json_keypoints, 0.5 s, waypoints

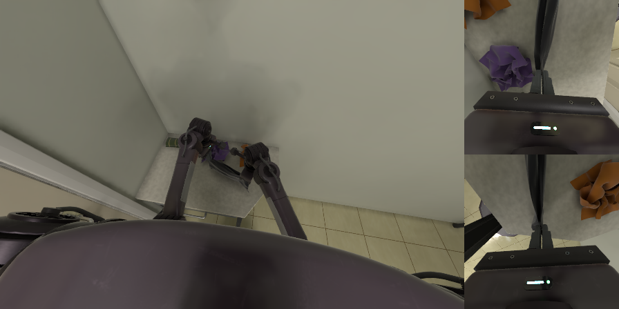R 419 -18 918, 2 4 -100, 93 -36 0, 3. L 496 183 917, -2 -3 -100, -93 36 0, 3. Base. Head 9 57. Camera 123 11 1563, 53 8 -84, 15 -99 0
{"right": {"points": [416.7, -22.0, 1037.5, 408.4, -13.6, 917.5, 429.5, -21.6, 917.6]}, "left": {"points": [498.1, 186.9, 1037.3, 485.7, 187.5, 917.4, 506.8, 179.5, 917.3]}, "base": [0.0, 0.0, 0.000], "head": [0.152, 0.998]}

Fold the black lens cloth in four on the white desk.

{"right": {"points": [424.5, -26.3, 1050.7, 417.1, -17.7, 930.7, 435.9, -26.6, 930.7]}, "left": {"points": [522.0, 178.7, 1050.6, 509.9, 180.7, 930.7, 531.6, 170.4, 930.7]}}
